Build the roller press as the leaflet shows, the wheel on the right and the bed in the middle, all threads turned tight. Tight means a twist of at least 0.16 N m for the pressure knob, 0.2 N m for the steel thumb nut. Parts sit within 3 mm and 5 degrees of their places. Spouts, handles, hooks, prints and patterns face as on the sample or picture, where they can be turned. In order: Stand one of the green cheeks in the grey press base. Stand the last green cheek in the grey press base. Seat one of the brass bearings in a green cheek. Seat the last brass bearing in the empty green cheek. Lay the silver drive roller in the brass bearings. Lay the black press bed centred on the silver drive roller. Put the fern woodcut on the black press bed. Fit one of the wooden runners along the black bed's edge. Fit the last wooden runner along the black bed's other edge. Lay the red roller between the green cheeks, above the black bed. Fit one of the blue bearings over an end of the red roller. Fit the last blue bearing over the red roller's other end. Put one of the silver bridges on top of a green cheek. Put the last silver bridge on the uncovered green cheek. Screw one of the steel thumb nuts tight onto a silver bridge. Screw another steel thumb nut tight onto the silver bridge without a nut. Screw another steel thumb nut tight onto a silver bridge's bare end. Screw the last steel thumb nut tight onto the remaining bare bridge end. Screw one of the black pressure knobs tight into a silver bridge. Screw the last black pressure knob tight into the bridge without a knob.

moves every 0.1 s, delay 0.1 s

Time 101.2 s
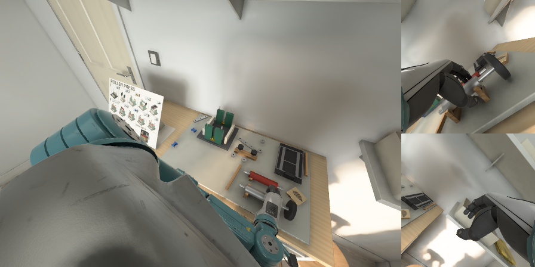C547 R628581238521588542539453579040t515519624i524574626m506574625e582586141 L567643291525587543457550425045t515483625i524423626m507423626e484611293 E551547

Lt500495500i500506500m500506500
hold
Lt500495500i500506500m500506500
Lt500495500i500507500m500506500
Lt500496500i500507500m500506500
Lt500496500i500508499m500501499
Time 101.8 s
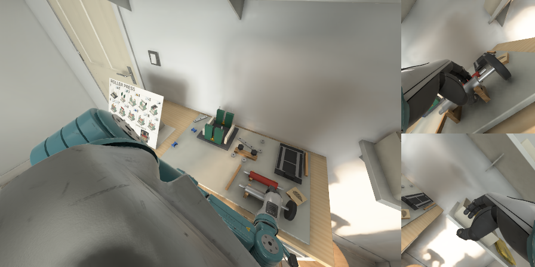C547 R628581238521588542539453579040t515519624i524574626m506574625e582586141 L567643292525586544457550425031t515476625i524430626m507430626e484611293 E551547

Lt500495500i500509499
Lt499500500i500509499
Lt500493498i499507498m499504499
Lt501478494i498513496m499511497
Lt503465487i497520493m499517494
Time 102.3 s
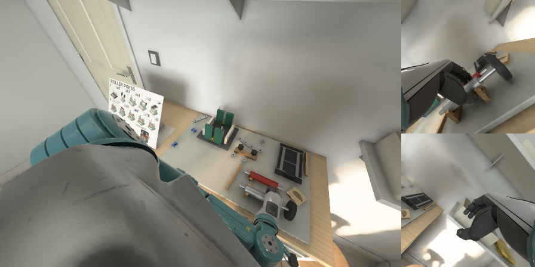C547 R628581237521588542539453579040t515519624i524574626m506574625e582586141 L567643292525586544458550425028t515475625i525432626m506432625e484611293 E551547

L500501499t504462484i496523492m499518493
Li496524491m499519492
hold
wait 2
L500492499e503499504
L500483499
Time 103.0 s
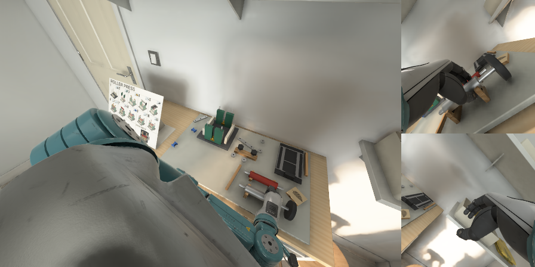C547 R628581237521588542539453579040t515519624i524574626m506574625e582586141 L567643292525586544458550425025t515472624i523432626m506432625e484611293 E551547

L500474499
L500468499t505462483i498522492
L499472499
L500479500
L501488500
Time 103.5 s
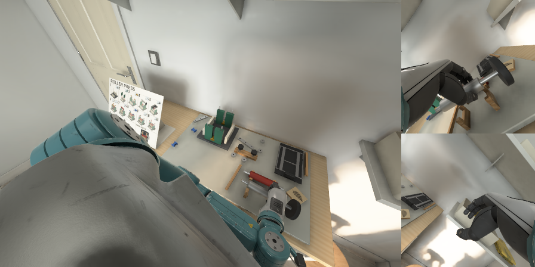C547 R628581237521588542539453579040t515519624i524574626m506574625e582586142 L567633292524587543457550425025t513474625i525435626m507434625e485610295 E551547

L500495499t507460483i496519493
hold
hold
Lt508460483m499517493
B499502495
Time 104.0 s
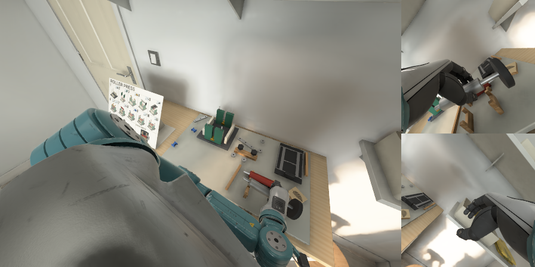C547 R627581237521588542539453579040t515519624i524574626m506574625e582586141 L567631292524587544457550425025t513475625i525436626m507434625e486610295 E551547

B496509481
B492518464
Lt509460482 B489525451
B488527448
B489523455
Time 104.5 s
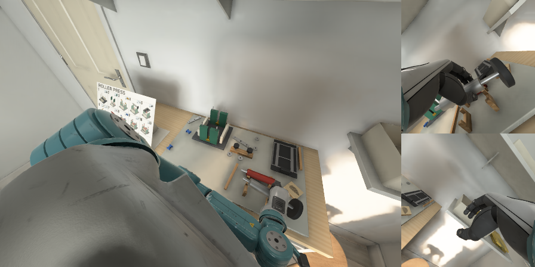C547 R627581238521588542539453579040t515519624i524574626m506574625e582586141 L567631292524587544457550425025t513475625i525436626m507434625e486610295 E551547

B493514471
B498505489
hold
hold
hold
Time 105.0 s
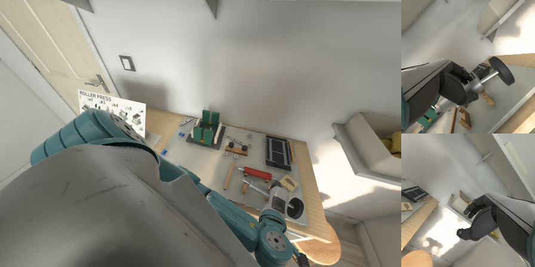C547 R627581237521588542539453579040t515519624i524574626m506574625e582586141 L567631292524587544457550425025t515475625i525435626m507434625e486610295 E551547

hold
hold
hold
L500488499
L499479501
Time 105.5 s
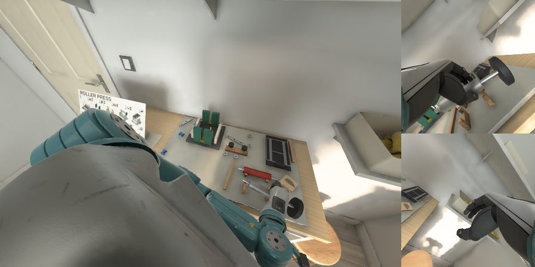C547 R627581237521588542539453579040t515519624i524574626m506574625e582586141 L567631292524587544457550425025t515475625i525435626m507434625e486610295 E551547

L497474509499503500500
L495476519498507500500
L492480530496511500500
L489485538495514501500e470488546
L487489542495515501500e463482551
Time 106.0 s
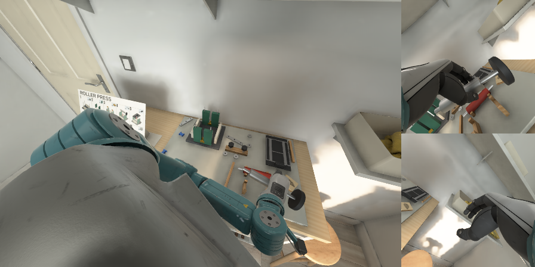C547 R627581237521588542539453579040t515519624i524574626m506574625e582586141 L565621299528588538450547427025t516475625i525435626m507435625e482609304 E551547

L486490543495516501500e459476550
L485491543495516501500e455470548
L484491543496516501500e455463545
L483491542495516502500e455456540
L481491541495517502500e455450534
